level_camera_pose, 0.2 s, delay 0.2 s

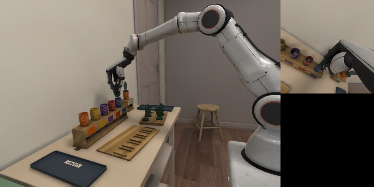R -146 151 942, 0 100 0, -93 0 37, 0, tips 21 56 176, 34 74 178, 8 75 177, -14 61 80, -31 59 72. Base. Camera 1103, -1 19 98, 100 4 0
R463538485500600500407500537000t500500500i500500500m500500500r500500500l500500500 B500500500

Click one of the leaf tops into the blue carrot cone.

R464539486500600500408500539000t501516495i498491497m499493497l501499500
